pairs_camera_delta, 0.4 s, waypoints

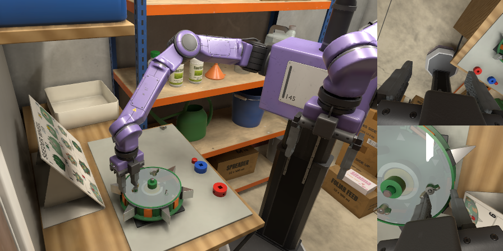R -195 193 939, -7 85 52, -72 32 -62, 36. L 257 70 589, -7 85 52, -79 -36 49, 94. Base. Camera 770, 7 -85 -52

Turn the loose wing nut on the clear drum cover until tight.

R: position x=+28 y=+24 z=-37 rotation rx=+0.6 ry=-6.2 rz=-3.8 grip=+1 | L: position x=+1 y=+0 z=+0 rotation rx=+0.0 ry=+0.0 rz=+0.0 | base forward=+0 left=+0 turn_left=+0.0
